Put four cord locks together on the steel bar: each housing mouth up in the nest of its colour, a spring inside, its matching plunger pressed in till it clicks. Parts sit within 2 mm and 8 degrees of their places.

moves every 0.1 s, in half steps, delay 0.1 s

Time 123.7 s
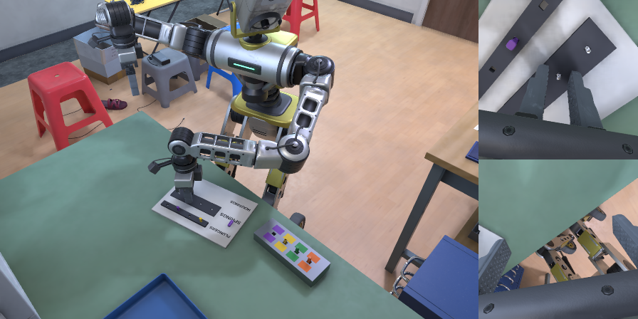C543 R422661505500600500470500595110e396634566 L466719439500600500503500600022e537673437

L500500500
hold
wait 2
L500488500
L501472499500502500500
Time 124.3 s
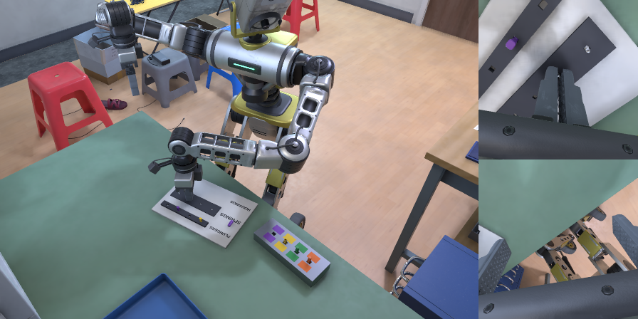C543 R422661505500600500470500595110e396634566 L466719440500600500503500600004e537673436

L515454489499510501500
L532444480496518504500e537466480
L548450471495528506500e558460475
L558464463493534505500e570468477
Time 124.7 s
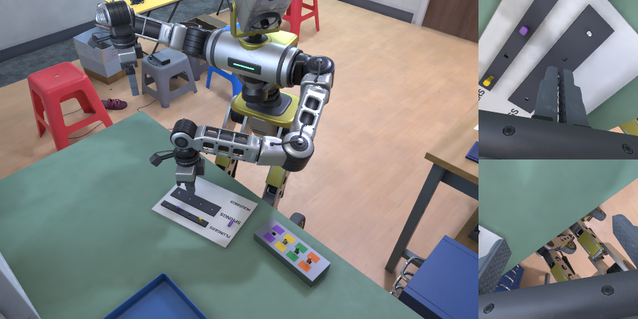C543 R422661505500600500470500595110e396634566 L469711437499600499510501600004e541669434

L563476460493536505500
L563480460492536506500
L565484459490538505500
L565488459490538505500
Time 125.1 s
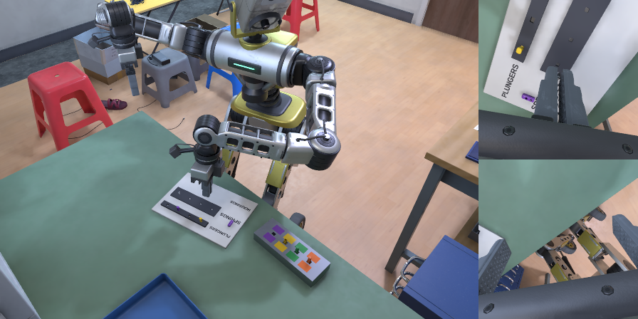C543 R422661505500600500470500595110e396634566 L482704429493600494535508593004e557664430

L565492459490536502500
L567494459490536502500
L566494457489536503500
L567496459487536502500
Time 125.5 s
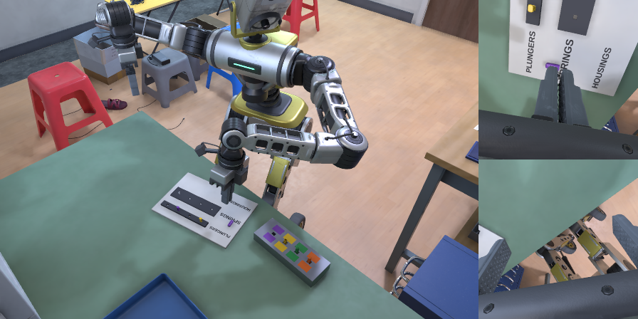C543 R422661505500600500470500595110e396634566 L496702420488599489558516580004e573663430

L567500459489536501500
L566502457489536501500
L566504457487536499500
L566506457486536501500
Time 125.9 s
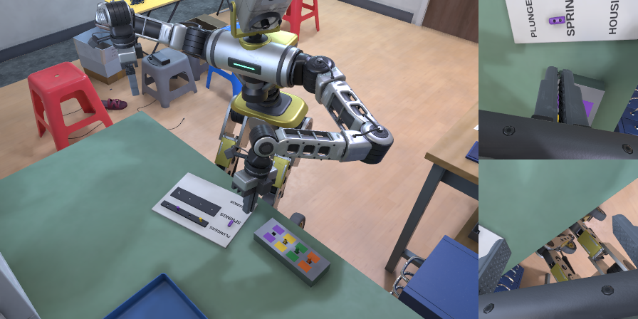C543 R422661505500600500470500595110e396634566 L510702411483597484577523560004e589662434

L566510460486536501500
L566514460484536499500
L562518462486534498500
L555524463487528499500
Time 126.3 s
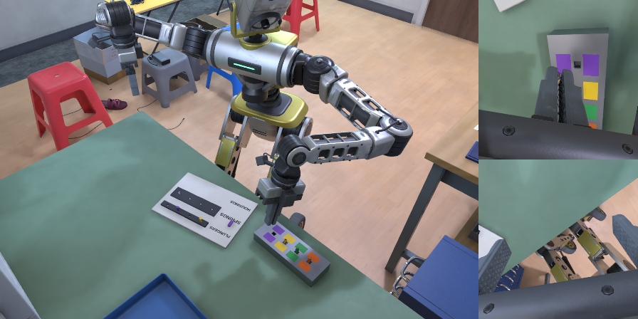C543 R422661505500600500470500595110e396634566 L525704402478595479589528535004e603661441

L538526476493518499500
L521524486496508499500
L507514495
L501506499500500500500
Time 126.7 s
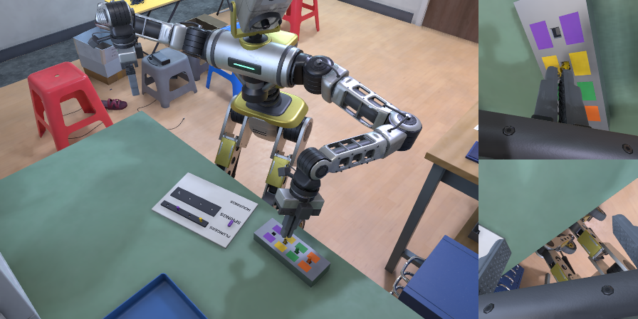C543 R422661505500600500470500595110e396634566 L533709397475594477594529520004e609661445

L500500500
L500500500
hold
L500504500
L500508500
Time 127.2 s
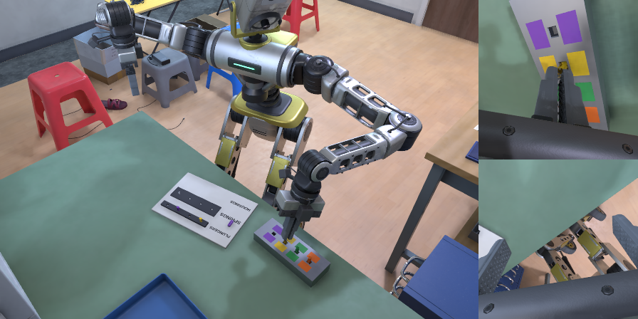C543 R422661505500600500470500595110e396634566 L533710396475594477594529520004e609662445

L500508500
L500506500
L501504501
L501502501501500499500
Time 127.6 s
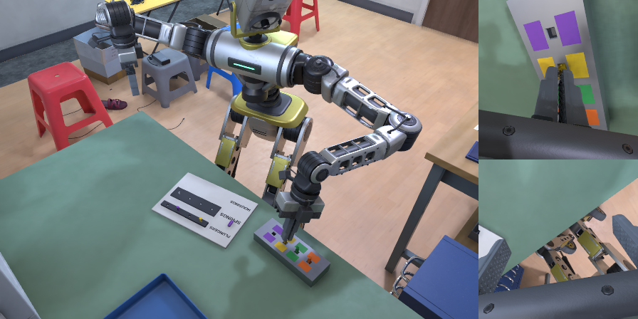C543 R422661505500600500470500595110e396634566 L533711396475594477594529520004e609662445

L501502501509500490500
L500502500517500481500
L497502497523500478500
L497500497523500478500
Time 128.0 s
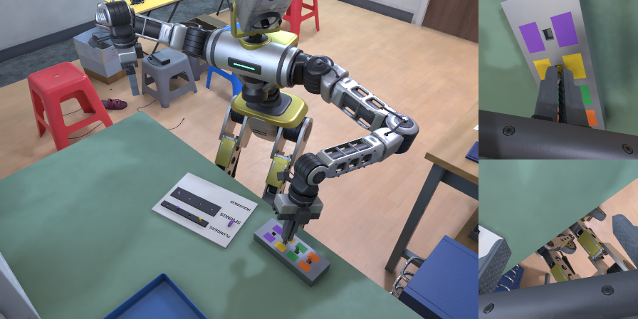C543 R422661505500600500470500595110e396634566 L534712397482597483595521521004e606662442

L499502499520500478500
L499504501519500479500
L500502500512500487500
L500502500
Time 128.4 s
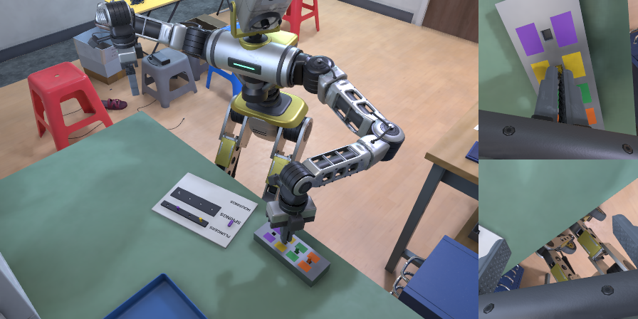C543 R422661505500600500470500595110e396634566 L533712396498600498597502523004e595663436

hold
hold
hold
L500500500500500500518
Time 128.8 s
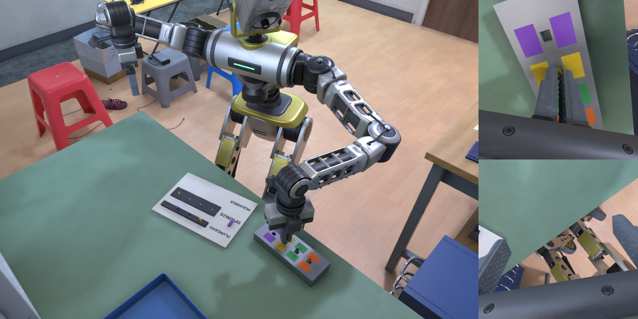C543 R422661505500600500470500595110e396634566 L533712396500600500597500523004e593663436

hold
hold
hold
hold
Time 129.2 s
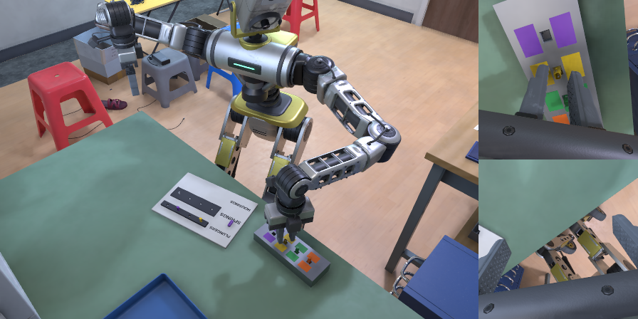C543 R422661505500600500470500595110e396634566 L533712396500600500597500523022e593663436

hold
L500488500
L493474502500502500500
L469464510500512500500
L443462521500522500500
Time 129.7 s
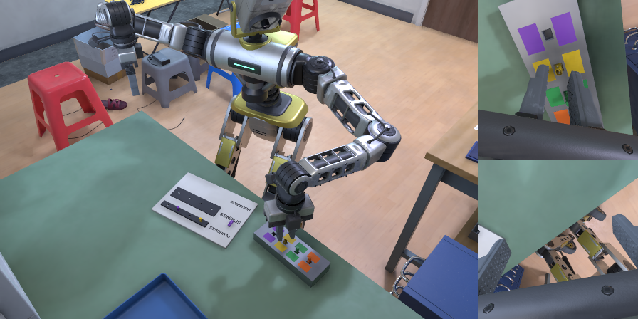C543 R423661505500600500470500595110e396634566 L532709397500600500598500522022e593662435

L422468529500530500500
L409476531500534500500
L404488534500538500500
L403494536500538500500
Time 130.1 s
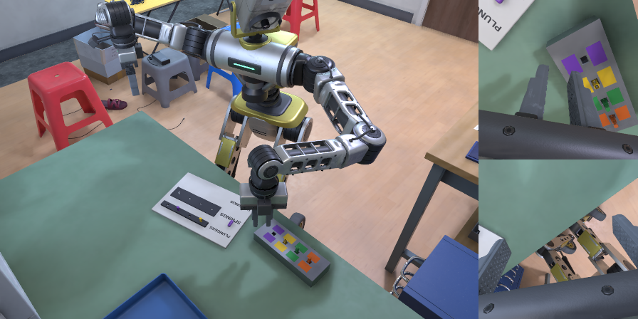C543 R422661505500600500470500595110e396634566 L515702403500600500600500499022e582660432

L403500536500538500500
L404506534500538500500
L404514534500538500500
L405520533500536500500
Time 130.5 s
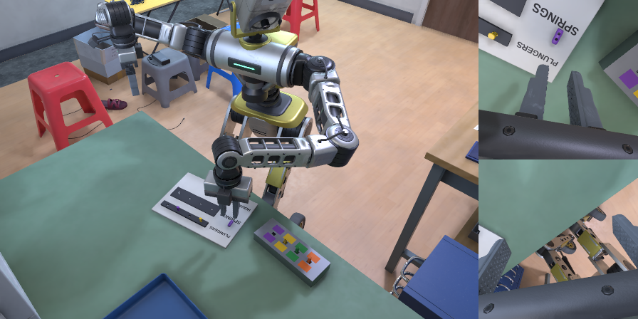C543 R422661505500600500470500595110e396634566 L494703411501600500596499471022e565660429

L415528531500534500500
L430536526501530501500
L455536516500518503500
L478528507499508501500
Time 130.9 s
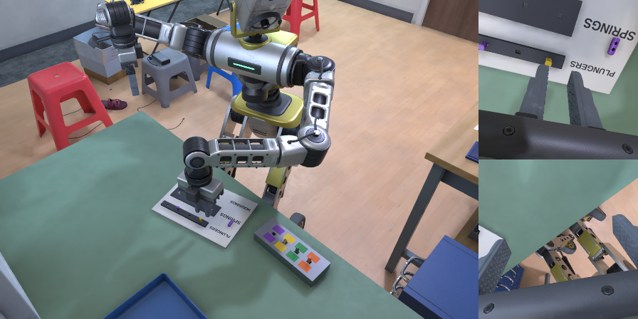C543 R422661505500600500470500595110e396634566 L478709417501600501586500449022e548662431

L493516502
hold
hold
hold
L500512500
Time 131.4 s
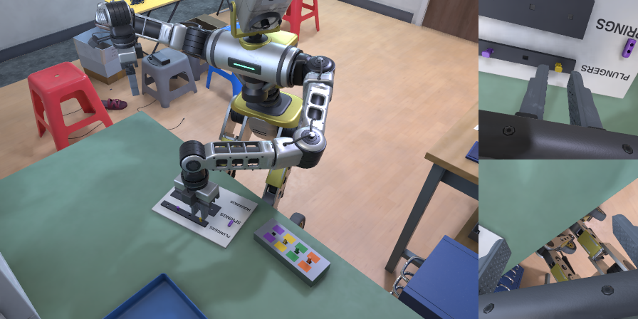C543 R422661505500600500470500595110e396634566 L476712417500600500585500448022e546664432

L500522500
L501524499
L501518499
L500512500
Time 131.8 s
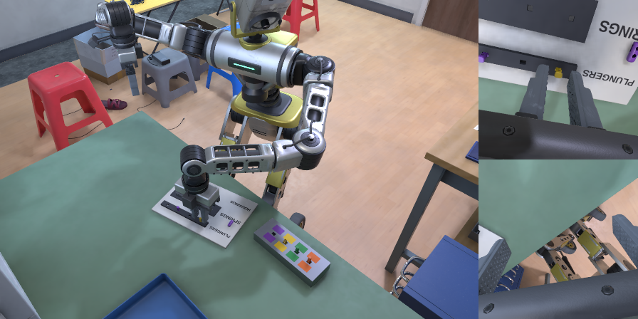C543 R422661505500600500470500595110e396634566 L476716417500600500585500448022e546665432

hold
hold
L500500500500500500478
hold
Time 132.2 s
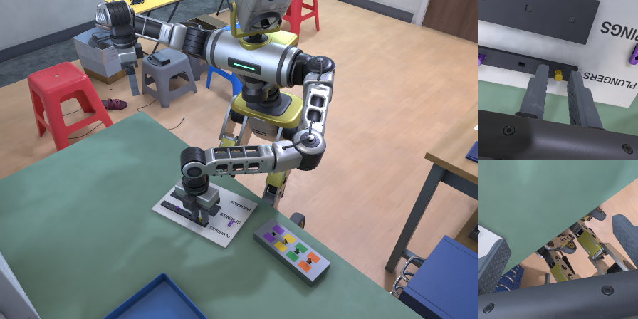C543 R422661505500600500470500595110e396634566 L476717417500600500585500448020e546666432

hold
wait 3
L500488500
L504472498
L520450493497504500500
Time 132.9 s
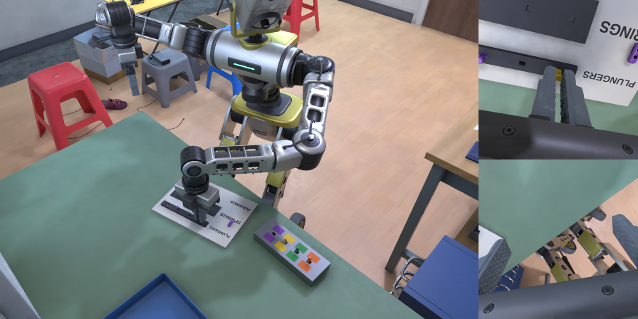C543 R422661505500600500470500595110e396634566 L476716417500600500585500448008e546666432

L538438488492506500500
L563440479489510501500
L585454469484512499500
L597470464484512499500
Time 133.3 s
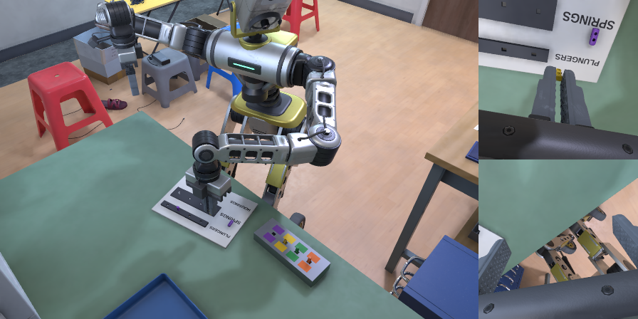C543 R422661505500600500470500595110e396634566 L486704414500600493582496443008e554660430

L602480465483512498500
L602490465483512498500
L603498464483514498500
L603506464484514496500
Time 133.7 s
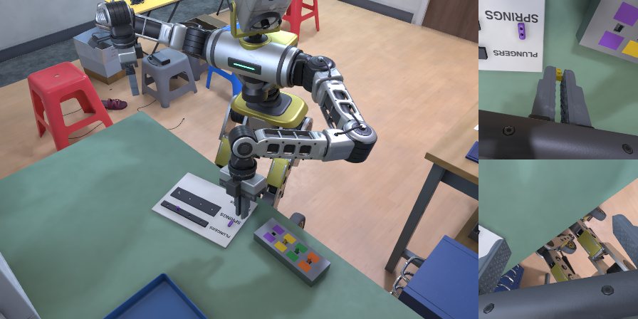C543 R422661505500600500470500595110e396634566 L508700406499598480577488437008e575658430

L600512464484512496500
L592520467484510496500
L578528474486510498500
L550530483491506498500
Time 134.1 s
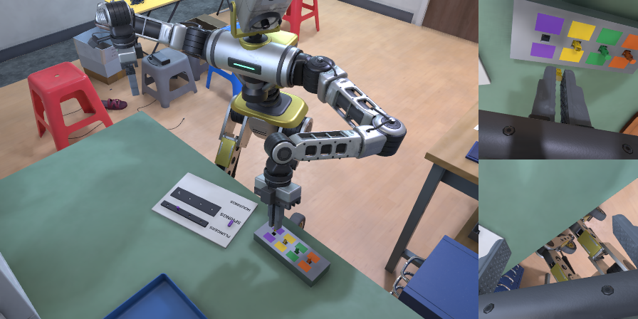C543 R422661505500600500470500595110e396634566 L528703399499595469570479432008e596658436

L525526490
L508516497
hold
hold
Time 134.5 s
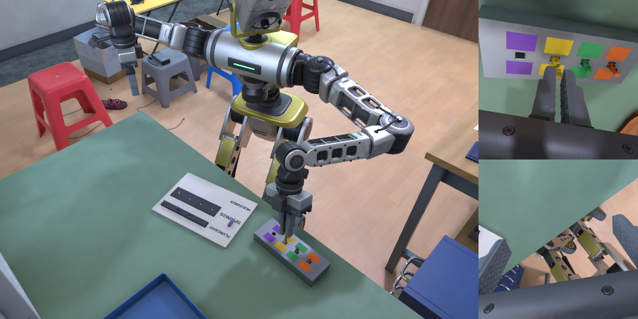C543 R422661505500600500470500595110e396634566 L533708397499594467569477431008e602659440

hold
L499504499
L499506499499500499500
L500508500
L500506503
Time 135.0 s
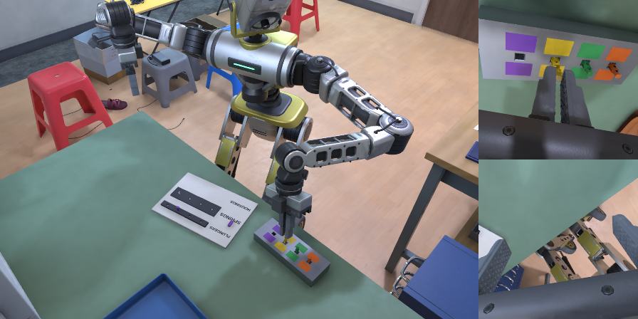C543 R422661505500600500470500595110e396634566 L533709397499594466569476432008e602660440

L500504503
L500502503
L500502503
L502502504
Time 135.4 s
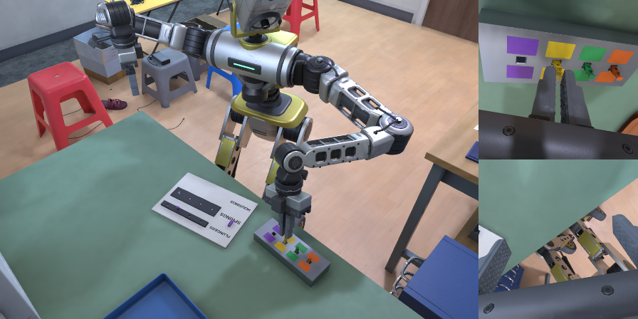C543 R422661505500600500470500595110e396634566 L533709397499594466569476432008e602660440

L500500503508500500500
L500500500518500501500
L498500496524500500500
L498502496524500500500
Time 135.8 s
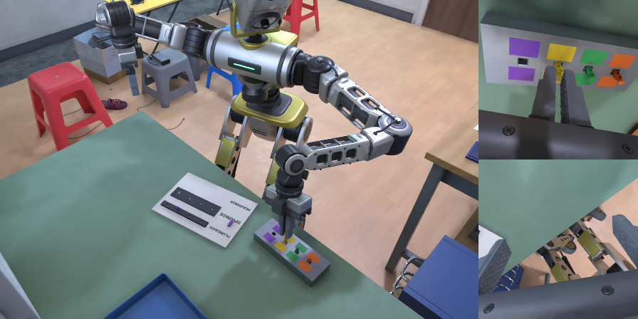C543 R422661505500600500470500595110e396634566 L533709397499597475569482430008e601660439

L498502496524500500500
L498502496524500500500
L501502496523500499500
L501502496520500499500
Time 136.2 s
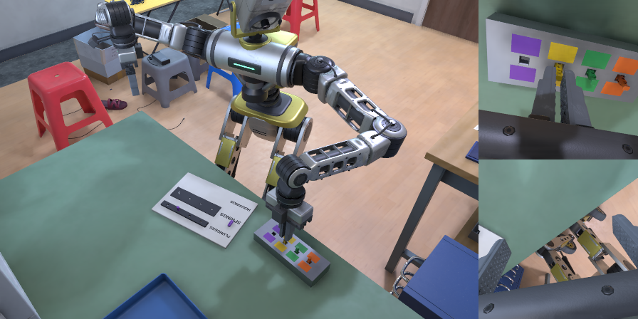C543 R422661505500600500470500595110e396634566 L533710397499600492569495428008e596660437

L500500497511500499500
hold
hold
L500500500500500500500
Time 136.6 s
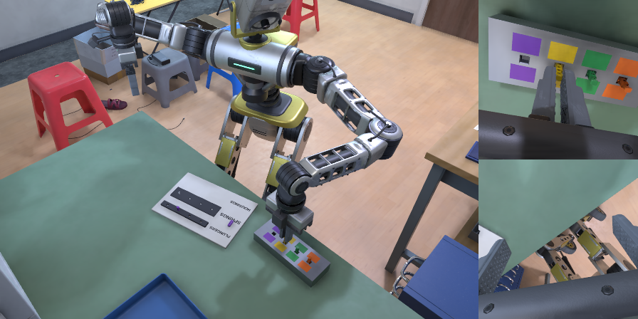C543 R422661505500600500470500595110e396634566 L533710396500600500569500427008e594660436

hold
L500502500
L500504500
L500508500500500500510
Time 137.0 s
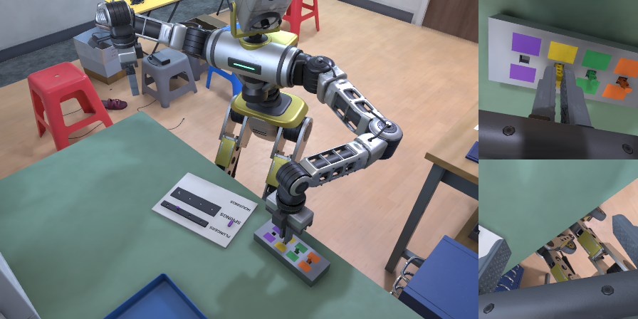C543 R422661505500600500470500595110e396634566 L533710396500600500569500427008e594660436

L500506500500500500507
hold
hold
hold
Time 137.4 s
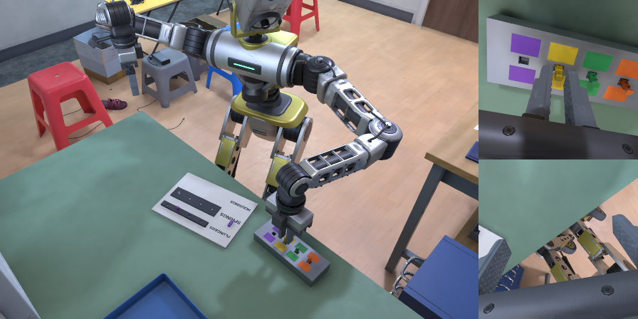C543 R422661505500600500470500595110e396634566 L533711396500600500569500427015e594660436

L500496500
L501492501
L500490500
L500490500
hold
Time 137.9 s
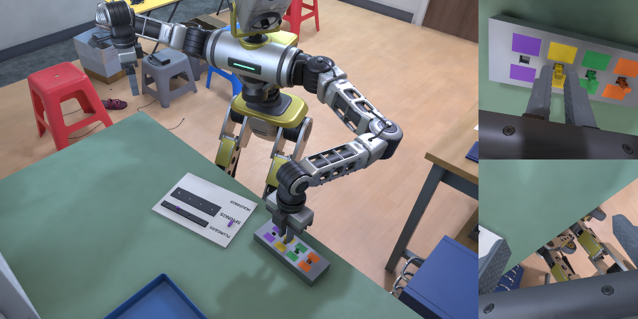C543 R422661505500600500470500595110e396634566 L533710396500600500569500427015e594660436

hold
L501500499500500500486
hold
hold
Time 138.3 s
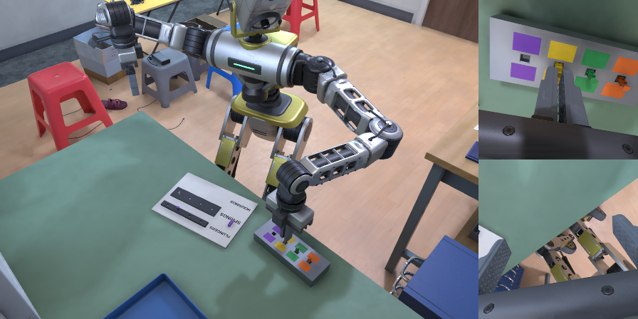C543 R422661505500600500470500595110e396634566 L533709396500600500569500427000e594660436

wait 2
L500504500
L500508500
L500512500
L500514500
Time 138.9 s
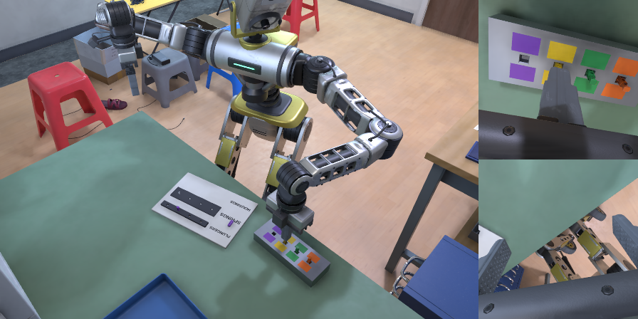C543 R422661505500600500470500595110e396634566 L533710396500600500569500427000e594660436

L500520500
L501524501
L501528501
L501532501
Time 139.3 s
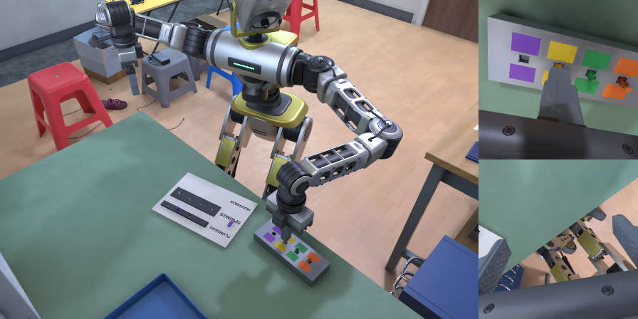C543 R422661505500600500470500595110e396634566 L533710396499600499569500427000e594660436

L501534501
hold
hold
L501524501503500497522
L500508503
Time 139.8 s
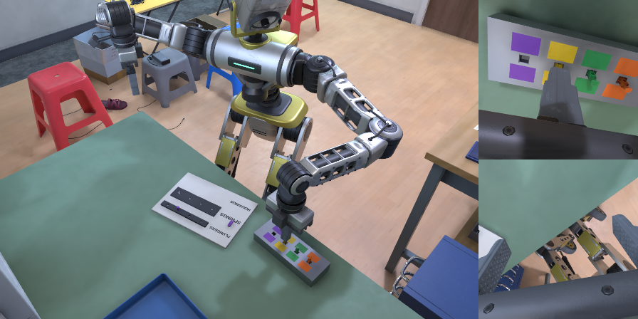C543 R422661505500600500470500595110e396634566 L533710396499600498569499428000e594660436

L490484508500498500500
L474448514496494504500
L448444531492488506500
L427464545488484508500
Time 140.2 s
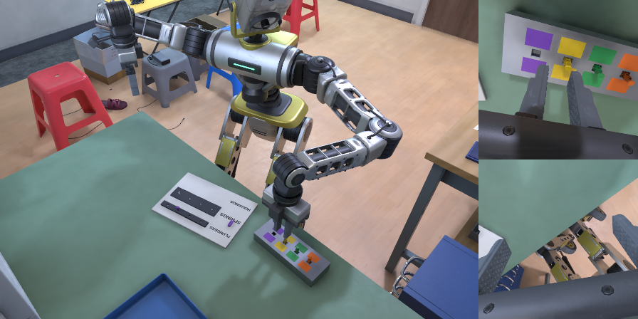C543 R422661505500600500470500595110e396634566 L529704398498600497571499430022e593659435

L415486552486482509500
L412500552486480509500
L413518551488480510500
L417532549489482512500
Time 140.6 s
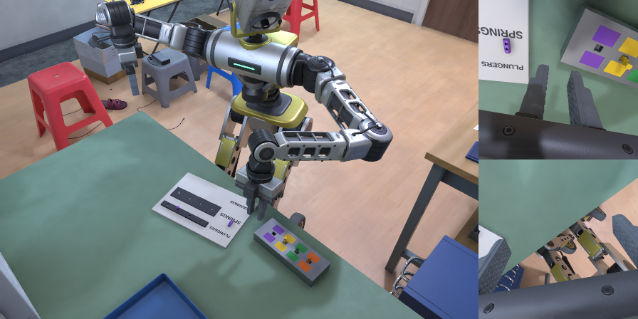C543 R422661505500600500470500595110e396634566 L511702409493599487580497440022e586659433

L433546541489484512500
L450554531491484510500
L474548517495490506500
L489534506497496503500
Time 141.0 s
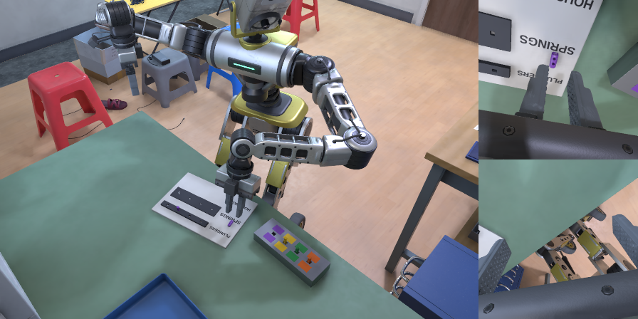C543 R422661505500600500470500595110e396634566 L499712418488597478587500450022e577664431

L497516500
hold
hold
hold
L500512500
